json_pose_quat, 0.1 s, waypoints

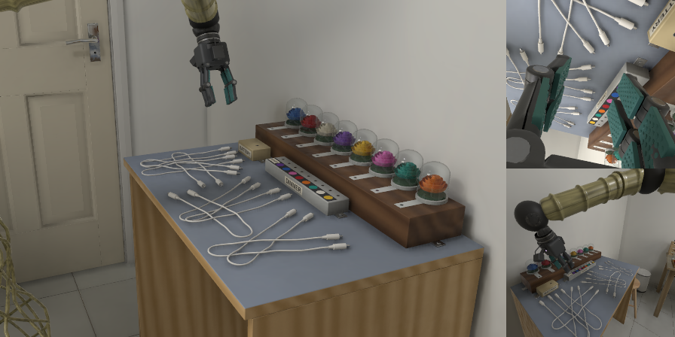R 739 162 192, 12 -45 -89, 97 26 0, 50. Base. Camera 460 -1414 591, 22 91 -35, 97 -23 1
{"arm": {"position": [0.739, 0.162, 0.192], "rotation": [0.188, 0.592, 0.770, -0.148], "gripper": 0.050}, "base": [0.000, 0.000, 0.000]}

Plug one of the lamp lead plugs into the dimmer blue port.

{"arm": {"position": [0.762, 0.218, 0.152], "rotation": [0.284, 0.292, 0.909, -0.087]}}
